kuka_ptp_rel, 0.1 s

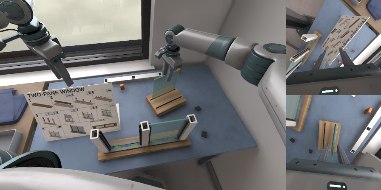R joints 82 5 -97 63 86 -79 -72, 698 22 213, 0 0 -100, 75 66 0, 32. L joints 94 78 -83 133 98 -97 -147, 410 401 404, 0 0 -100, 38 93 0, 52. Torso joints 871. Base. Head 14 54. Camera 127 21 806, 57 14 -81, 24 -97 0

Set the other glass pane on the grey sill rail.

R: PTP_REL {A1 0.01, A2 -0.11, A3 -0.05, A4 -0.10, A5 0.10, A6 -0.16, A7 -0.02}
R: GRIP(0.0)
